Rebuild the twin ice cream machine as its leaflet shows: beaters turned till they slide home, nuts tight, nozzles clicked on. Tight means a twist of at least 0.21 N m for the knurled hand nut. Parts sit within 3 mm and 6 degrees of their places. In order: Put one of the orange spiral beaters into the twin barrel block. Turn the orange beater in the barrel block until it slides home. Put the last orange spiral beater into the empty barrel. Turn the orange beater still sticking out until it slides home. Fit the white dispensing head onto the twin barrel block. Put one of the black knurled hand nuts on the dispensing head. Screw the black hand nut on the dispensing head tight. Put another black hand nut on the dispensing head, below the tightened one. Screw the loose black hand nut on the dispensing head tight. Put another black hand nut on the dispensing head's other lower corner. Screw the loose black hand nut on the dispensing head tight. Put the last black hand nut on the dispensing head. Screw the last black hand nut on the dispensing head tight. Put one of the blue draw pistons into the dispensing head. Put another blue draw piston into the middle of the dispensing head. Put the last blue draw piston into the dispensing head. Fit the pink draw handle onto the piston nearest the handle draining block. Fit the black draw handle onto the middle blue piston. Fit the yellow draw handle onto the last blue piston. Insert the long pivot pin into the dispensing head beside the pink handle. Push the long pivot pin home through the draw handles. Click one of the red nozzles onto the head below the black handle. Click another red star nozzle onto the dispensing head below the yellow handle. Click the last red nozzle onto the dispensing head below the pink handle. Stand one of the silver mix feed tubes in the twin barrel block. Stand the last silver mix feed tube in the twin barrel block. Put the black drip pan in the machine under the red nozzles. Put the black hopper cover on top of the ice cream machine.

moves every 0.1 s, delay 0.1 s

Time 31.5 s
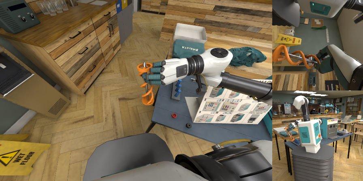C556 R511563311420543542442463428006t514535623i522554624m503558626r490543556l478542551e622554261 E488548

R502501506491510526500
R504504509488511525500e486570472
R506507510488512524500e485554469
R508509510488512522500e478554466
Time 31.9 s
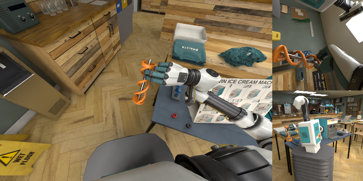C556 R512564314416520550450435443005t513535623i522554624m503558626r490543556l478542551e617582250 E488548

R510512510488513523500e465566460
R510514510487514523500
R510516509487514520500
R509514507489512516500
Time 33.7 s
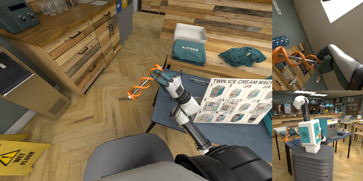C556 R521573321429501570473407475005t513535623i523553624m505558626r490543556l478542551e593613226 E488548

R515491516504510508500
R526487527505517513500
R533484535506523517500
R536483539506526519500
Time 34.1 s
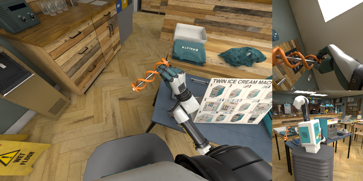C556 R531568331445486583483405473005t513535623i523553623m508558626r490543556l478542551e589616228 E488548

R535483539506526519500t506528488i499497499m497479487
R532483538505526518500
R530483536504526518500
R528482535503527518500
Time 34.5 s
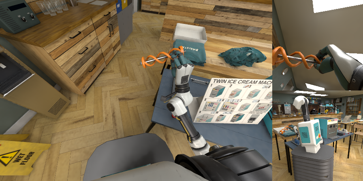C556 R546562347482470594497405469006t513535623i523553624m505558625r490543556l478542551e580622237 E488548

R527482534501527518500
R527480534498528519500
R527479534495527519500
R526477533492527519500
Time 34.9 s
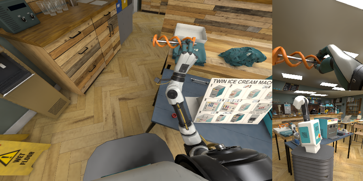C556 R559555361524472593509405469006t513535623i523553624m505558625r490543556l478542551e571624254 E488548

R526475532489526519500t508528488
R525473530486524519500
R525472528484522519500
R524472525481520518500
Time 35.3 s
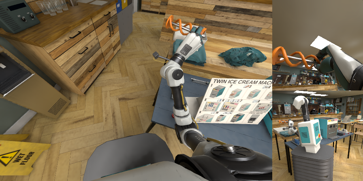C556 R571547373558499582525405481006t513535624i523554624m505558625r490543556l478542551e563619276 E488548

R524471523479519518500
R524470521477517518500
R524470519477514519500
R522473515479511517500
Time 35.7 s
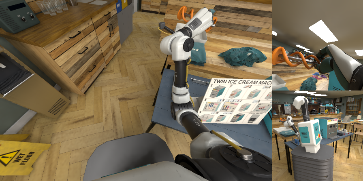C556 R582538382570537561546411501006t513535624i523554624m505558625r490543556l478542551e558602299 E488548

R519476510481508514500
R513482506486506510500
R509486503490504507500
hold
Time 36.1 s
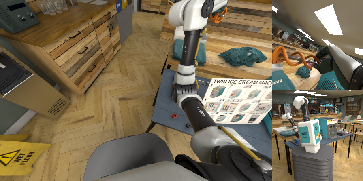C556 R588533385568559544559421515006t514535624i523554624m505558625r490543555l478542551e557586310 E488548

hold
R499497498
hold
hold
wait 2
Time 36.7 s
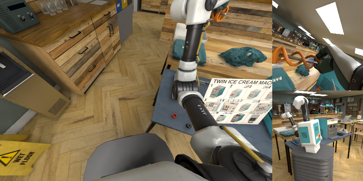C556 R588532385567560543560422515006t514535624i523554624m505558625r490543555l478542551e557585310 E488548

R500497497
Rm500478487
hold
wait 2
B498497496
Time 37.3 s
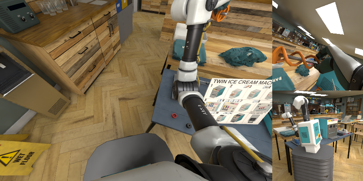C556 R588532385567560543560422515006t514535624i523554624m506558625r490543555l478542551e558585310 E488548

B495493488
R501497497501500501500 B491487479
B487482471
B483477463
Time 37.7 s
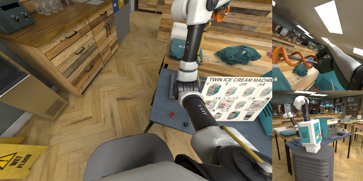C556 R589532385567560543560422515006t514535624i523554624m506558625r490543556l478542551e562585308 E488548

B480473455
B477469448
Rm498478486 B474466444
B472463439
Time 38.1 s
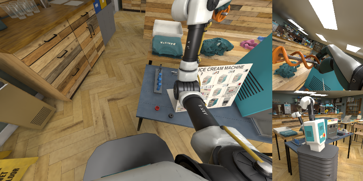C556 R589532384567560543560422515006t514535624i523554624m506558625r490543556l478542551e563585307 E488548

B470462435
R499497498 B469460432
B469460432
B469460432
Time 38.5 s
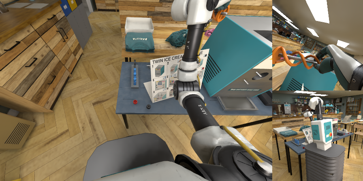C556 R588532385567560543561422515006t515535624i523554624m507557625r490543556l478542551e563585307 E488548

Rt507529487i500497499m497477485 B469461434
B470462436
B472464439
B475466444
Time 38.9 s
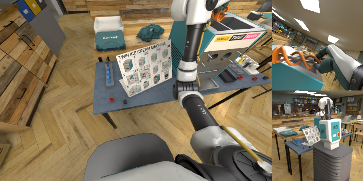C556 R588532385567560543561422515006t515535624i523554624m507557625r490543556l478542551e561585308 E488548

B478470450
B481475458
B484479464
B488483473
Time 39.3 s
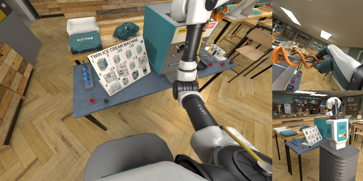C556 R588532385567560543561422515006t515535624i523554624m507557625r490543556l478542551e558585309 E488548

B492488481
B496494490
hold
hold
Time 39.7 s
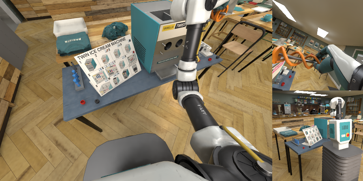C556 R588532385567560543561422515006t515535624i523554624m507557625r490543556l478542551e556585311 E488548

hold
hold
hold
R498504489502502502500
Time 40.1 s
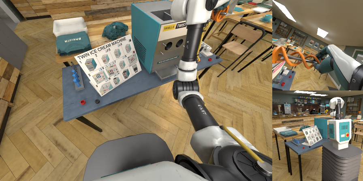C556 R588532385567560543561422515006t515535624i523554624m507557625r490543556l478542551e558585310 E488548

R494511480503503503500
R491522469504504504500
R490531463506505505500
R490541465506505504500
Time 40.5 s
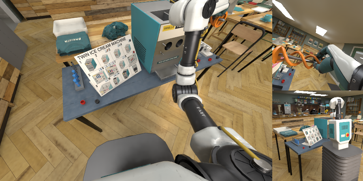C556 R586539376566561543564424510006t515535624i523554624m507557625r490543556l478542551e558594305 E488548

R490547473504503503500t507529487i499498500
R489551481501501501500
R489553487499498499500
R488554491497497498500i500496498
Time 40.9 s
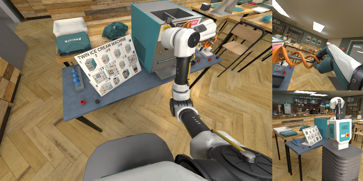C556 R582558367566561544567425505006t515535624i523555625m507557625r490543556l478542551e557609292 E488548

R488553493496496497500
R489548494496496496500
R491539495497496496500
R494529496498497497500t507529487i499498499
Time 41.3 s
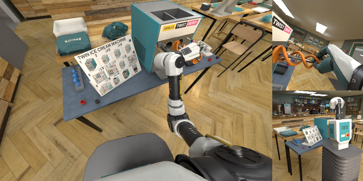C556 R579579365566561544562423513006t516535624i523554624m507557625r490543555l478542551e555620278 E488548

R495519497498497499500
R497509498
hold
hold
